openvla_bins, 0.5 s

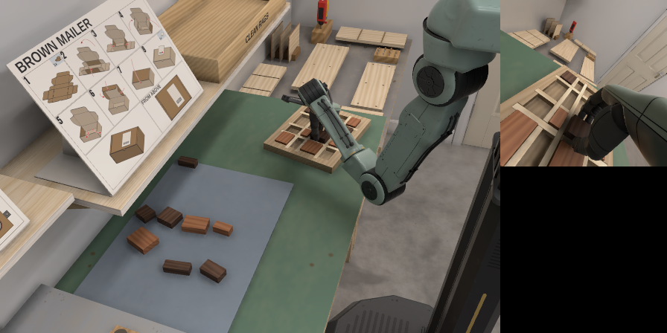R 244 -120 1699, 3 76 65, 54 -55 63, 36, tips 19 28 148, 31 83 150, 8 83 150, -14 52 67. Base. Camera 1050, -3 -77 -64

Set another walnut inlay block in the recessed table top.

128 130 129 128 128 128 48 129 128 129 128 128 128 128 128 128 128 128 128 128 128 128
